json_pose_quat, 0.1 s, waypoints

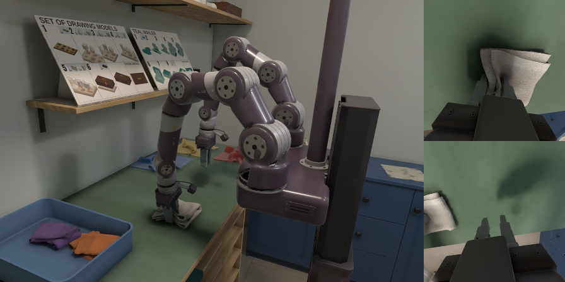R 388 -220 991, 1 0 -100, -1 -100 0, 26. L 395 57 879, -1 -24 -97, -1 -97 24, 33. Base. Camera -77 902 1463, 35 -89 -29, -92 -38 5
{"right": {"position": [0.388, -0.220, 0.991], "rotation": [0.001, 1.000, -0.004, 0.004], "gripper": 0.026}, "left": {"position": [0.395, 0.057, 0.879], "rotation": [0.120, 0.993, -0.005, -0.002], "gripper": 0.033}, "base": [0.000, 0.000, 0.000]}

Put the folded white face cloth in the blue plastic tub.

{"right": {"rotation": [0.002, 1.000, -0.004, 0.004]}, "left": {"position": [0.395, 0.055, 0.878], "rotation": [0.127, 0.992, -0.005, -0.005], "gripper": 0.029}, "base": [0.000, 0.001, 0.000]}
